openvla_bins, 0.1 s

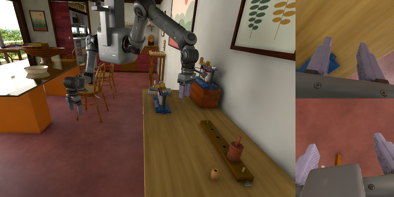R -504 87 1060, -4 92 40, -82 -25 51, 94. L 203 -19 833, -3 92 40, -76 24 -61, 44. Base. Camera 1303, 4 -92 -40

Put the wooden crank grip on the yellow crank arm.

128 128 128 128 128 128 255 128 128 128 128 128 128 118 138 150 124
